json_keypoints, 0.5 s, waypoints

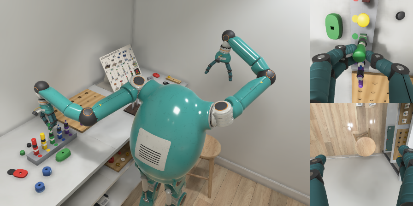R 361 -90 1233, 0 0 -100, 0 100 0, 126, tips 0 -75 146, 12 74 147, -12 74 147. L -337 592 951, 0 -6 -100, -3 100 -6, 11, tips 0 14 145, 12 -16 146, -12 -13 146. Base. Camera -1047 -434 1896, 74 39 -55, 52 -85 9
{"right": {"points": [361.4, -89.8, 1352.8, 361.3, -162.6, 1232.6, 361.6, -16.5, 1232.9], "thumb": [0.0, -74.9, 145.6], "index": [11.5, 73.6, 146.7], "middle": [-11.5, 73.6, 146.7]}, "left": {"points": [-336.4, 599.3, 1070.7, -337.3, 607.4, 950.0, -336.5, 576.5, 951.9], "thumb": [0.0, 13.7, 144.5], "index": [11.5, -15.9, 146.2], "middle": [-11.5, -12.9, 146.1]}, "base": [0.0, 0.0, 0.000]}

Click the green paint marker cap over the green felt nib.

{"right": {"points": [361.2, -89.7, 1353.0, 361.2, -162.5, 1232.8, 361.4, -16.4, 1233.1]}, "left": {"points": [-340.3, 602.1, 1048.8, -337.2, 604.4, 928.5, -336.7, 584.4, 929.8], "thumb": [0.0, -9.4, 132.7], "index": [11.5, 5.0, 137.2], "middle": [-11.5, 6.4, 137.2]}, "base": [0.1, 0.0, 0.000]}
